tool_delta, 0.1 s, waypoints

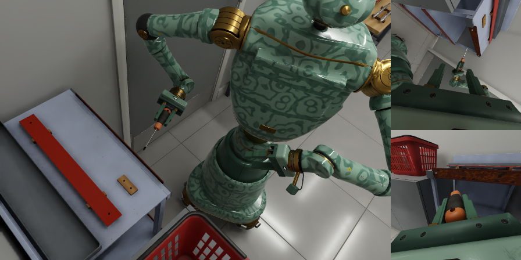R 7 956 705, -39 3 -92, -90 -23 37, 33. L 295 802 467, -75 60 29, -59 -80 13, 50. Base. Camera 1838, 12 81 57, 99 -14 0

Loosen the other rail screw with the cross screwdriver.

R517463516506498577467 L500499500 B500500500
